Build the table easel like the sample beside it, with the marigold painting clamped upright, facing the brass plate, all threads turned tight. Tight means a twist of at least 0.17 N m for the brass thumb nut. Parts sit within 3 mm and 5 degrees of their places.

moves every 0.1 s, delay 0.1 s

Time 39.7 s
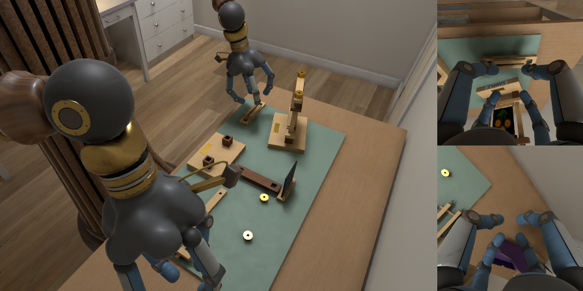C546 R486608286526592472446490416042t500469679i531500679m500531679r469500679e364549318 L529655463530595488485518597069t500545679i544500678m500456679r456500679e470552562

hold
hold
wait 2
L499500500
hold
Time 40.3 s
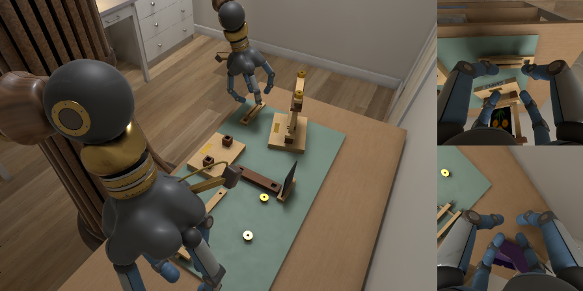C546 R486608286526592472446490416042t500469679i531500679m500531679r469500679e364549319 L530655463530595489484517597069t500545679i544500678m500456679r456500679e470552562

L499499500
hold
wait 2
L499503501500500502500
L500507500502500505500
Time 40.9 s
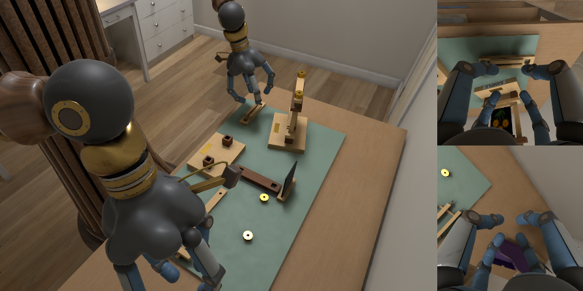C546 R486608286526592472446490416042t500469679i531500679m500531679r469500679e364549319 L529656463529595489484517597069t500545679i544500678m500456679r456500679e471552561

L502513500504500510500
L502518499505500514500
L502520499506500515500
L501520499506500514500
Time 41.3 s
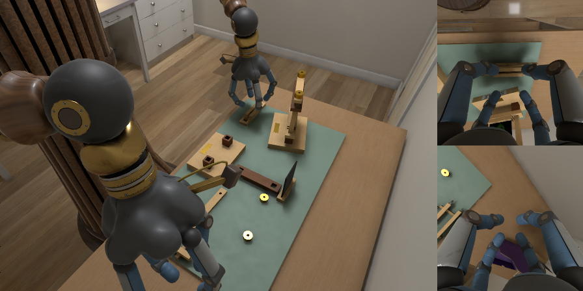C546 R486608286526592472446490416042t500469679i531500679m500531679r469500679e364549318 L530664463511599496482506598069t500545679i544500678m500456679r456500679e479554552

L500518499504500510500
L499516500502500506500
L499513501
L499511501
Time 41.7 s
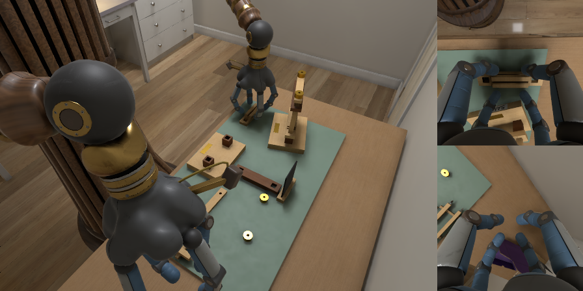C546 R486608286526592472446490416042t500469679i531500679m500531679r469500679e364549319 L530671463500600500481500598069t500545679i544500678m500456679r456500679e483556545

L499508501
L500504501500500500500
L500501500
hold
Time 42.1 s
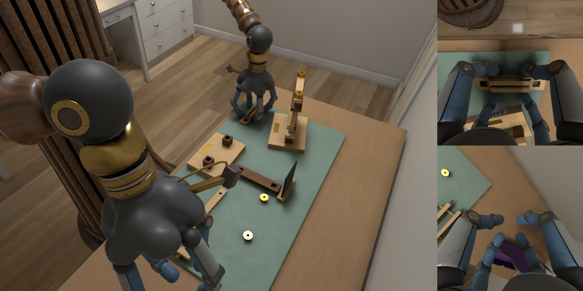C546 R486608286526592472446490416042t500469679i531500679m500531679r469500679e364549319 L530673463500600500481500598069t500545679i544500678m500456679r456500679e483556544

hold
Lt500497500i498500501m500502501r502500501
Lt500495500i496500501m500504501r504500501
L499501501r505500500
Lt500495500i494500500m500506500r506499500
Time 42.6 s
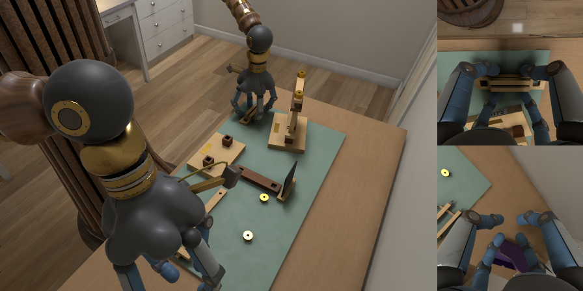C546 R486608286526592472446490416042t500469679i531500679m500531679r469500679e364549319 L530673463500600500481500598063t500541679i541500679m500457680r458501679e483556544

Lt500495500i494500499m500507499r507499499
Lt500495500i494500499m500507499r506500500
Lt500495500i494500500m500507499r505500500
Lt500495500i495500500m500506500r505500500
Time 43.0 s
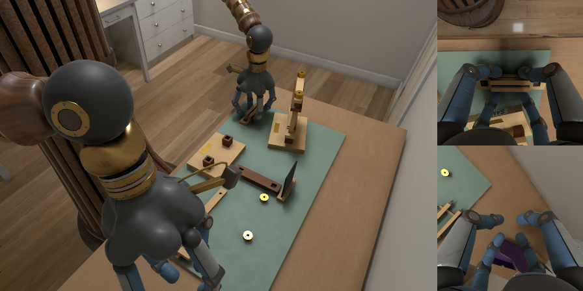C546 R486608286526592472446490416042t500469679i531500679m500531679r469500679e364549319 L530673463500600500481500598052t500535679i535500679m500464679r465499679e483556544

Lt500499500i495500500m500505500r501501500
Lt500497498i496500498m500504498r505501498
Lt500493496i490500495m501510495r511501495
Lt500488495i484499492m501516492r518500492
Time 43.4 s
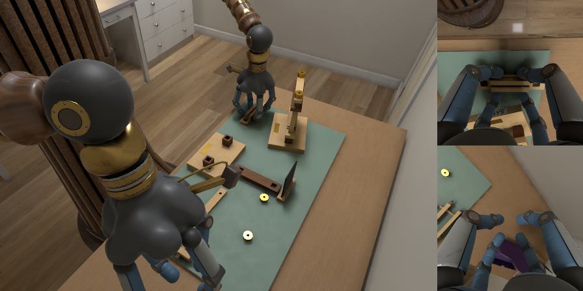C546 R486608286526592472446490416042t500469679i531500679m500531679r469500679e364549319 L530673463500600500481500598047t500533678i532501678m499467678r466499679e483556544

Lt500488495i484498493m502516493r519501492
Lt500490496m502514494r517503493
Li487495495m504512495r514507494
Li487494494m505512495r514508494
Li488493494r514509494
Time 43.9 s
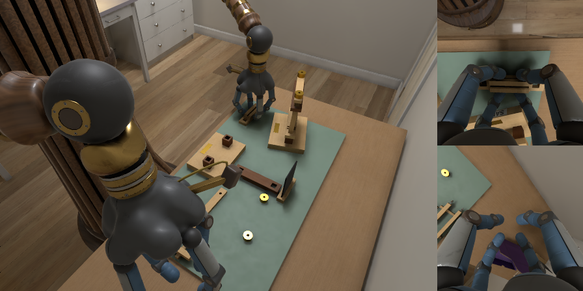C546 R486608286526592472446490416042t500469679i531500679m500531679r469500679e364549319 L530674463500600500481500598041t500531677i529503677m497470677r470496677e483556544

L499499500
L499494500
L499488500i488492495m506511495r514510494
L496481495
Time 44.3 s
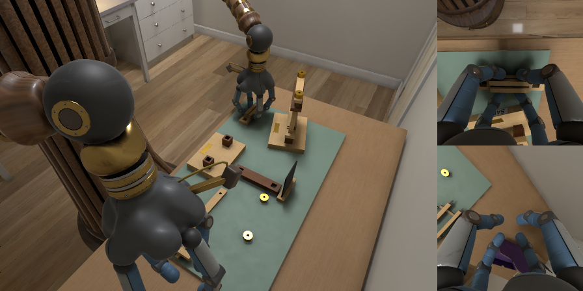C546 R486608286526592472446490416042t500469679i531500679m500531679r469500679e364549319 L529671462500600500481500598041t500531678i529503677m497470677r470496677e483556545

L491477487i488491494m507511495r514511493
L484476476e499505492
L479477467
L476478462500499500500t500490495i488490494m508511495r514512493
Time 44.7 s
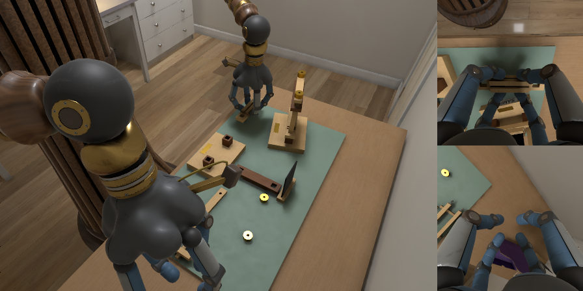C546 R486608286526592472446490416042t500469679i531500679m500531679r469500679e364549318 L523661452500600500481500598041t500531678i529503677m497470677r470497677e483557543

L475480461
L475485461
L474489460i488489494m509511495r514513493
L475493459
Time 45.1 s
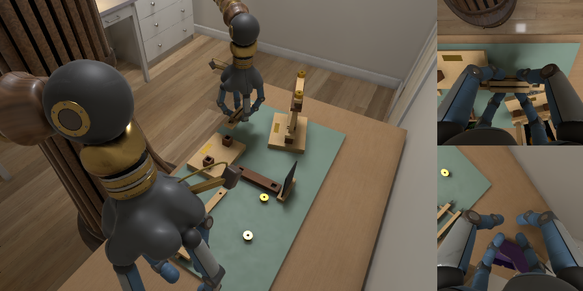C546 R486608286526592472446490416042t500469679i531500679m500531679r469500679e364549318 L513654434500600500480500598041t500531678i529503677m497470677r470497677e482562532

L474497459
L474501460500499500500i488488494m510511495e487515463
L475504461e484514463
L478504466
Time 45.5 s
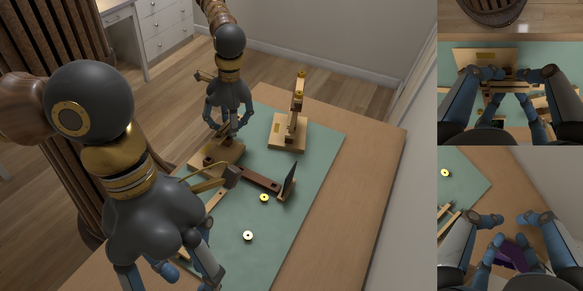C546 R486608286526592472446490416042t500469679i531500679m500531679r469500679e364549318 L502654416499600500479499598041t500531677i529502677m497470677r470497677e477568516

L482504474t499490496m511512495
L488503483
L493501491
L497500497t499490495m512512494
